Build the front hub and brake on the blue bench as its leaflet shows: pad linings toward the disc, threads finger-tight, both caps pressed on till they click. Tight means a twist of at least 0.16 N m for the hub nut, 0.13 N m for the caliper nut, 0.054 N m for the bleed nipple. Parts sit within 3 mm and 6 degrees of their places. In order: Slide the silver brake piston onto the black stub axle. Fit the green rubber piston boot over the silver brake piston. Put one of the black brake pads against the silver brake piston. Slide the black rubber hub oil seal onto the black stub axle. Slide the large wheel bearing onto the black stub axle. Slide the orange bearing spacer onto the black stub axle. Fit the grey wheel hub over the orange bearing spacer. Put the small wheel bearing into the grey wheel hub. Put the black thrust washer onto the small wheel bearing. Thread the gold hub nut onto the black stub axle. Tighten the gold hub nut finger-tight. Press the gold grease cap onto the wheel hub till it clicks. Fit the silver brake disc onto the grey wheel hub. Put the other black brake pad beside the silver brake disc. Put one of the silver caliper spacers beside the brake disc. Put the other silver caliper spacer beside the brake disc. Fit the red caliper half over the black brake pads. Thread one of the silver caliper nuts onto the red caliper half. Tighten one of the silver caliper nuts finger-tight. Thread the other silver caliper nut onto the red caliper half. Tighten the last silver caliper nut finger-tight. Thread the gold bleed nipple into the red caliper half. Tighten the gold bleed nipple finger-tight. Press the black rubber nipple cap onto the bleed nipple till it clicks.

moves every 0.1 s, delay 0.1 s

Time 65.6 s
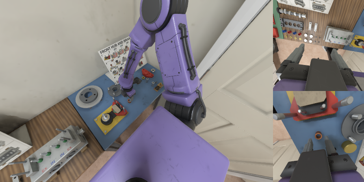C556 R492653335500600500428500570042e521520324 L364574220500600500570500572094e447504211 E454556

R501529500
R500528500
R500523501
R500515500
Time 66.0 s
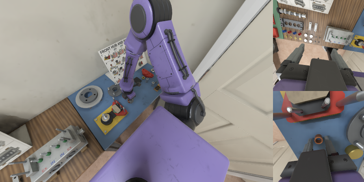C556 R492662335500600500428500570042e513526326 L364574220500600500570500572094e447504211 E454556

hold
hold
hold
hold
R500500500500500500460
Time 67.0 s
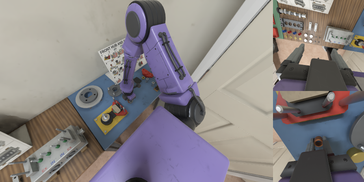C556 R492664335500600500428500570029e511528327 L364574220500600500570500572094e447504211 E454556

R498469498
R495455495
R489447488
R481446481
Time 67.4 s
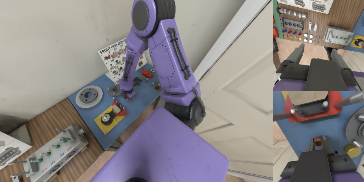C556 R491654334500600501428500570029e521519323 L364574220500600500570500572094e447504211 E454556

R473453473
R466462466499500500500
R460472460
R457480457
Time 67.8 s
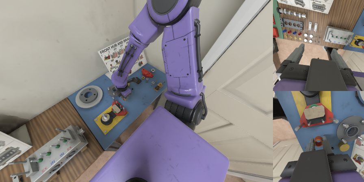C556 R482639326500600501428499570029e524512314 L364574220500600500570500572094e446504211 E454556

R455486455
R454490455
R455492455
R456494456
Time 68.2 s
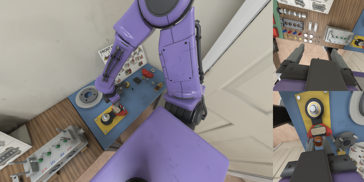C556 R468634311500600501428500570029e516511307 L364574220500600500570500572094e447504211 E454556

R462497462
R471501471
R482504481
R491504490
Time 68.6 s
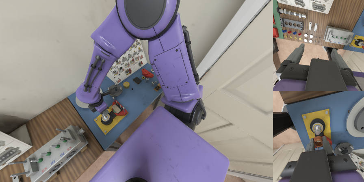C556 R456633300500600500428500570029e509513302 L364574220500600500570500572094e447504211 E454556

hold
hold
hold
hold
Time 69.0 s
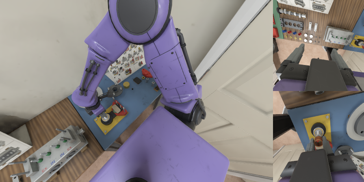C556 R454634298500600500428500570029e508514301 L364574220500600500570500572094e447504211 E454556

hold
R500501501
R500503501
R500505501
R500506500
R500507500
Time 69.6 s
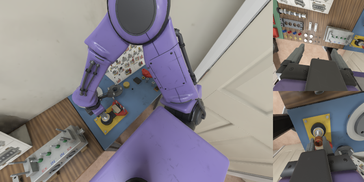C556 R454635298500600500428500570029e507514301 L364574220500600500570500572094e447504211 E454556

R500507500
R500507500
R500507500
R500507500
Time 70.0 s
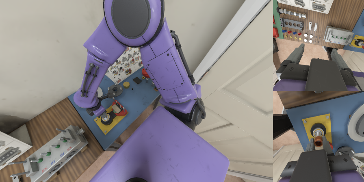C556 R454637298500600500428500570029e505516301 L364574220500600500570500572094e447504211 E454556

R500507500
R500507500
R500506500
R500506500
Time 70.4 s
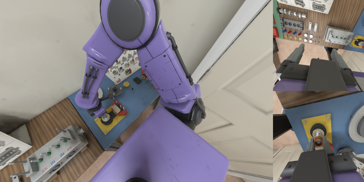C556 R454640298500600500428500570029e503517301 L364574220500600500570500572094e447504211 E454556

R500506500
R500507500
R500507500
R500507500
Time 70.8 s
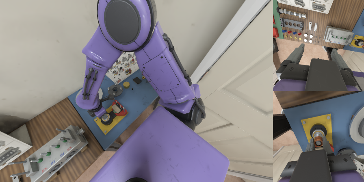C556 R454642298500600500428500570029e502518301 L364574220500600500570500572094e447504211 E454556

R500507500
R500507500
R500507500
R500507500
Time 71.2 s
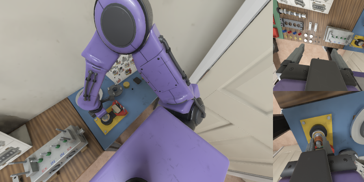C556 R454644298500600500428500570029e500519301 L364574220500600500570500572094e447504211 E454556

R500507500
R500507500
R500507500
R500507500
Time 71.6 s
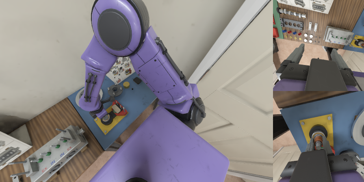C556 R454647298500600500428500570029e499521301 L364574220500600500570500572094e447504211 E454556

R500507500
R500507500
R500505500
hold
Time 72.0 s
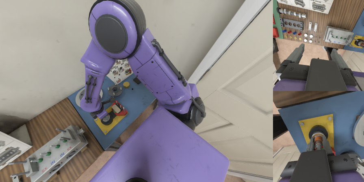C556 R454649298500600500428500570029e497522301 L364574220500600500570500572094e447504211 E454556

hold
R500501500500500500514
R500501500500500500508
R500499500
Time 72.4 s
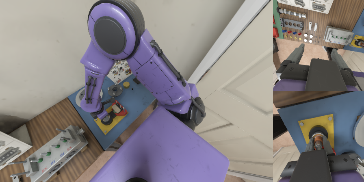C556 R454649298500600500428500570042e497522301 L364574220500600500570500572094e447504211 E454556

R501489500
R501477500500501500500
R501464502500506500500
R501457507500514500500
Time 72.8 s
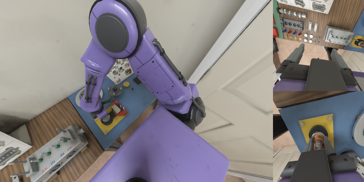C556 R454645298500600500429500570037e501519301 L364574220500600500570500572094e447504211 E454556

R503459523499527500500
R505467541499538500500
R508481556499546499500
R508492564500549499500
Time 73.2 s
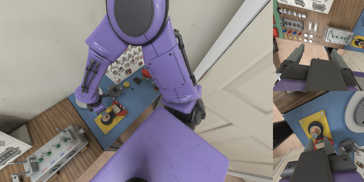C556 R455633307499600500453500588037e510513302 L364574220500600500570500572094e446504211 E454556

R509502567500550499500
R509506568500550500535
R509509568500551500500
R509510568501550500500
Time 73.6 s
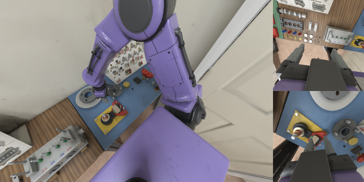C556 R458633328500600499509501600055e509515307 L364574220500600500570500572094e447504211 E454556

R509511566501549500500
R508512562501545500500
R506512549501534500500
R505512534501521500500
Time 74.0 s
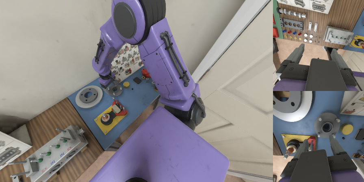C556 R461636349500600499560501580072e505521313 L364574220500600500570500572094e447504211 E454556

R503509519501510500500
hold
R500502502
hold
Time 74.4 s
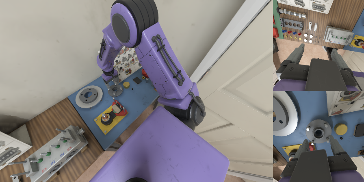C556 R462639356500600500570500571072e504524316 L364574220500600500570500572094e447504211 E454556

hold
hold
R500511500
R500522499
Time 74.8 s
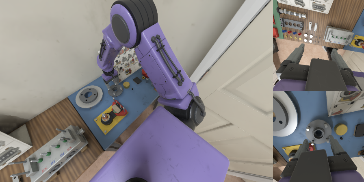C556 R462640356500600500570500572072e504524316 L364574220500600500570500572094e447504211 E454556

R501534499
R500537500
R500533500
R500525500
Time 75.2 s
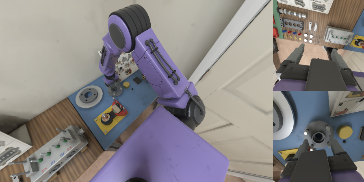C556 R462651356500600500570500572072e500531319 L364574220500600500570500572094e447504211 E454556

R501514500
R501506500
hold
hold
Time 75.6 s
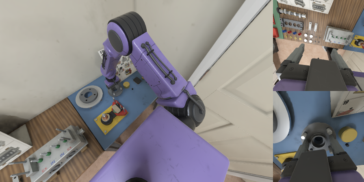C556 R462655356500600500570500572072e499533321 L364574220500600500570500572094e447504211 E454556

R500500500500500500460
R500500500500500500460
R500500500500500500460
R500500500500500500490
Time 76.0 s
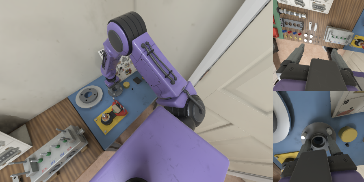C556 R462655356500600500570500572060e499533321 L364574220500600500570500572094e447504211 E454556

R500498500500500500490
R500492500500500500490
R500482499
R499466498
R499451496
R499436490
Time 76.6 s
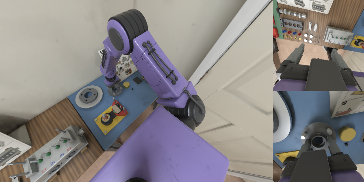C556 R462650355500600500570500572060e502528317 L364574220500600500570500572094e447504210 E454556

R498431483
R496432473
R495439464
R494449453
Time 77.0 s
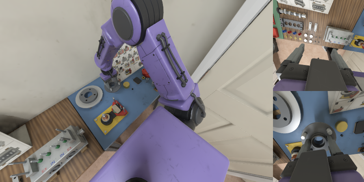C556 R461629350500600500570500571060e508516307 L364574220500600500570500572094e447504210 E454556

R493458445
R492470438
R492480434e512485468
R492490432e511489477
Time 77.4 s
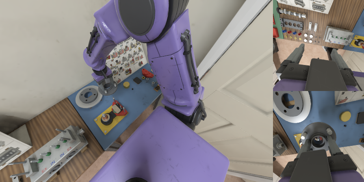C556 R459617333500600500570500571060e513509293 L364574220500600500570500572094e447504211 E454556

R492497432e511493488
R492503434e508497497
R493506438e503501502
R494511448e497503507
